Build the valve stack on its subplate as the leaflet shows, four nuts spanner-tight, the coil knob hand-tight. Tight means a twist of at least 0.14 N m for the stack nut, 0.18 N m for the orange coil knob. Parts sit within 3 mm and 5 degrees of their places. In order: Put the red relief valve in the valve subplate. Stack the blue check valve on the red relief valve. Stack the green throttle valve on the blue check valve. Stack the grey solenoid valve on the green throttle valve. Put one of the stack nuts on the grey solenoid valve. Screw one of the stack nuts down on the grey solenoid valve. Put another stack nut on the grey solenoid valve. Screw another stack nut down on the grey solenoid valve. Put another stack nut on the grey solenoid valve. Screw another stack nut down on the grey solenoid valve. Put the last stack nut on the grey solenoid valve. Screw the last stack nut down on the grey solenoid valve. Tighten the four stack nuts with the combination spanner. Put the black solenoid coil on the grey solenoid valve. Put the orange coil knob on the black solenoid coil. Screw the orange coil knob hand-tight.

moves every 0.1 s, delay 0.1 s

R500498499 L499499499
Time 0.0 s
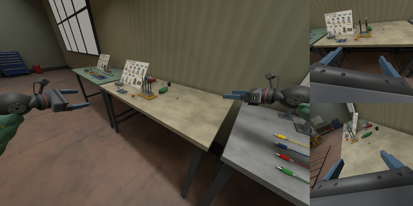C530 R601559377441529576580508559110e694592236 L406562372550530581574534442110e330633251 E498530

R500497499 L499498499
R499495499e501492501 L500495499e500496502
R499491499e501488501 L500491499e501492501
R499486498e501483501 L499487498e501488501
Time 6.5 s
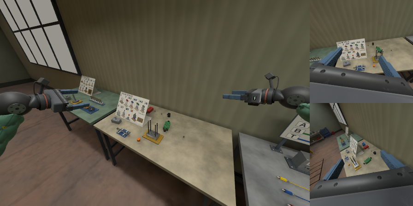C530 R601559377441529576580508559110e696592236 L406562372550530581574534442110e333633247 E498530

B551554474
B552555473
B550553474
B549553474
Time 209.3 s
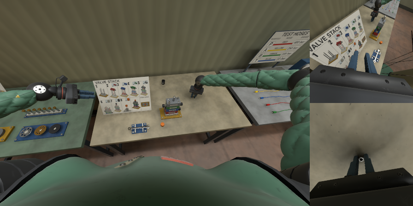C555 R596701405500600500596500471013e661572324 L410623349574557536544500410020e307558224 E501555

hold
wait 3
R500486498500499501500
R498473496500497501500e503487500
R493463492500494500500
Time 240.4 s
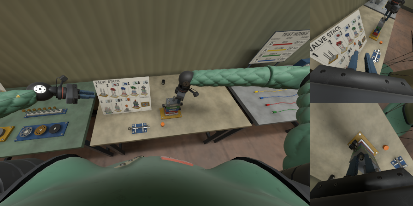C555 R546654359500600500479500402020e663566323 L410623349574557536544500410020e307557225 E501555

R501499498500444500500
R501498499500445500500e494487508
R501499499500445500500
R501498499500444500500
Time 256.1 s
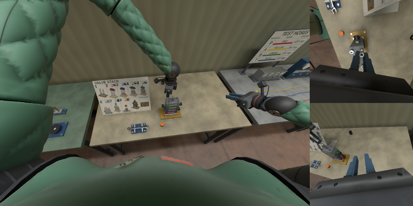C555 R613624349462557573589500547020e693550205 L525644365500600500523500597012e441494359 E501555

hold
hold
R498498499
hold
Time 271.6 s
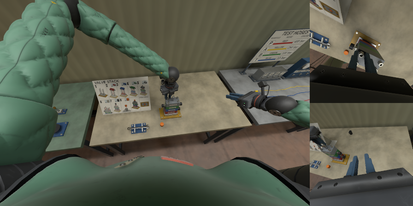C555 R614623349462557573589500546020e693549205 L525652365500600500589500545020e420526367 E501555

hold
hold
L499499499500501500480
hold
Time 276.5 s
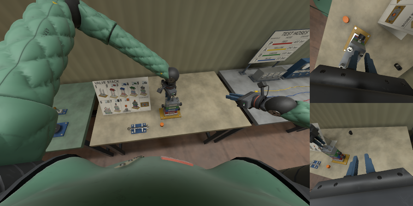C555 R614624349462557573589500546020e693549205 L525653365500600500450500587020e421526367 E501555

L499498499500444500500
L499498499500445499500e503503501
L499499499500444499500
L499498499500445500500
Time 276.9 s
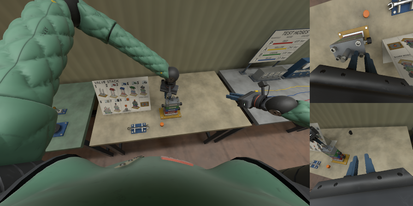C555 R614623348462557573589500546020e693549205 L525652365500600500403500523020e421525367 E501555

L499499498500444500500e503506502
L499499499501444500500
L499499499500445500500e505502501
L499499499500445500500
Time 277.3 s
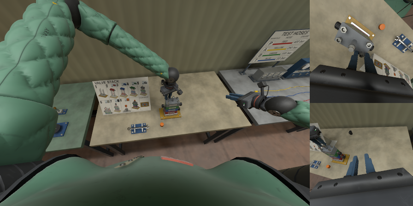C555 R614624349462557573589500547020e693549205 L525653365500600500416500445020e421526367 E501555

L499498499500444500500
L499498498500444500500e502503501
L498499499500444500500
L499498499501444500500
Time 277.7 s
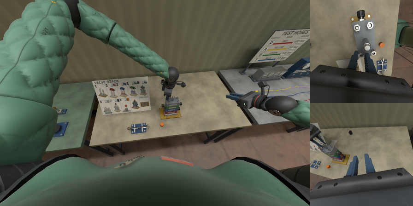C555 R614623349462557573589500546020e693549205 L525652365500600500483500401020e421525367 E501555

L499499499501445500500e503505502
L499499499500445500500e504504502
L499499499500445500500
L499499499500445500500e504504501
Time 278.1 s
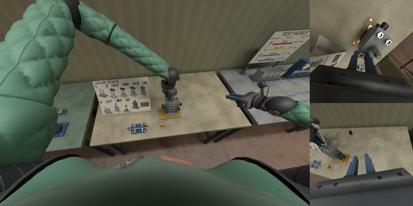C555 R614624349462557573589500547020e693549205 L525653365500600500560500420020e420526367 E501555

L499498499501445500500
L499498499501445500500
L499498498500445500500e503504501
L499499498500444499500
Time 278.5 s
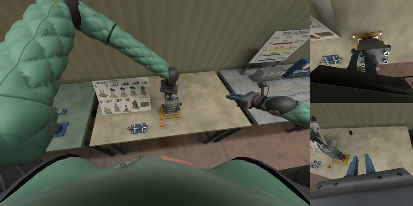C555 R614624349462557573589500546020e693549205 L525653365500600500599500488020e420527367 E501555

L499499499500445500500e504502501
L498499499500456500500
L499499499500477500500
hold
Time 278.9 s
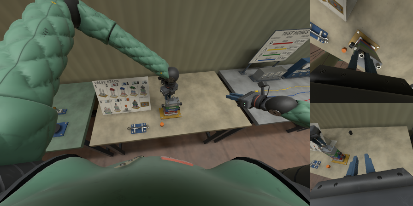C555 R614624349462557573589500546020e693549205 L525653365500600500583500555020e420526367 E501555

hold
L499498499
L499498499500500500480
hold
hold
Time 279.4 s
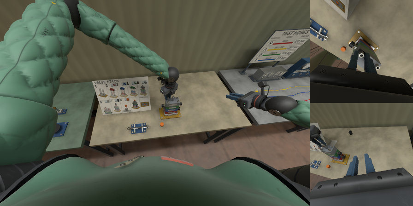C555 R614624349462557573589500546020e693549205 L525652365500600500583500556013e420526367 E501555

hold
L499499499500504500500
L499499499500509500500
L499499499501521500500
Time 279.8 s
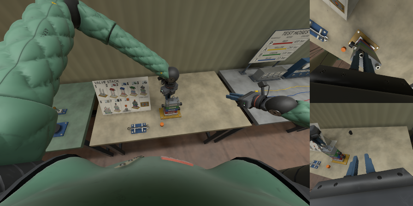C555 R614624349462557573589500546020e693549205 L525652365500600500586500551012e420526367 E501555

L499499499501539500500e504502501
L499499499500552500500
L499499499500554500500e505502501
L499499499500555500500
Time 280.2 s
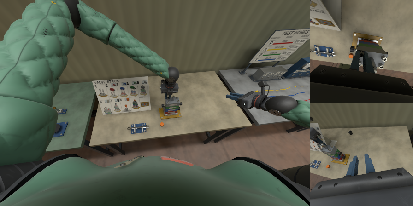C555 R614623349462557573589500546020e693549205 L525652365500600500600500496012e420526367 E501555

L499499499500555500500
L499499499500557500500e504504501
L499499499500556500500
L499499499500554500500e504501501
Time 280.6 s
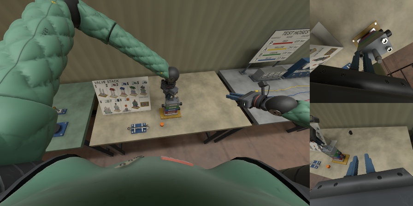C555 R614623349462557573589500547020e693549205 L525652365500600500566500425012e421525367 E501555

L499499499500556500500
L499499499500555500500
L499499499500556500500e503505502
L499499499500555500500
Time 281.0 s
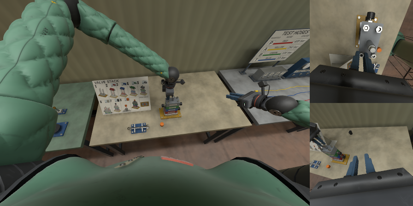C555 R614623349462557573589500546020e693549205 L525652365500600500491500400012e420526367 E501555

L499499499500556500500e505502501
L499499498500555500500
L499499498500555500500e505503501
L499499498500555500500
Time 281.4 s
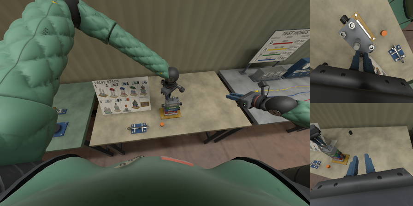C555 R614624349462557573589500546020e693549205 L525652365500600500421500439012e421526367 E501555

L499499498500555500500e505502501
L499499498500556500500
L499499498500556500500
L499499498500556500500e504504501
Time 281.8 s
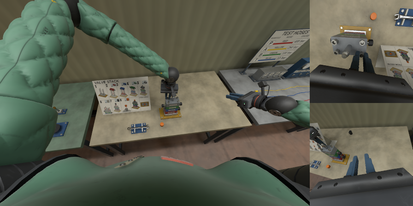C555 R614623348462557573589500546020e693549205 L525652365500600500401500516012e421525367 E501555

L499499498500554501500
L499499498500555501500
L499499498500555500500e503505502
L498499498500556500500
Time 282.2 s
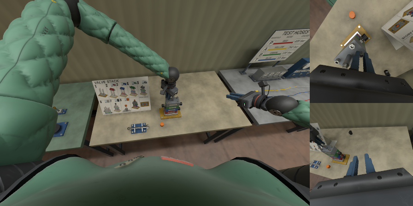C555 R614623348462557573589500546020e693549204 L525652365500600500443500582012e421525367 E501555

L498499499500548500500e505502501
L498499499500526500500
hold
hold
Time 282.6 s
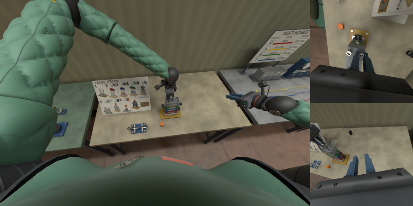C555 R613623348462557573589500546020e693549205 L525653365500600500494500600012e421525367 E501555

hold
L498499499500500500510
L498499499500500500508
hold
hold
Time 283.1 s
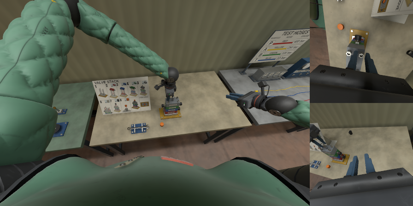C555 R613623349462557573589500546020e693549205 L525653365500600500494500600021e421525367 E501555

L500499499500498500500
L500499499500493500500
L499499498500482500500
L499498499500464500500
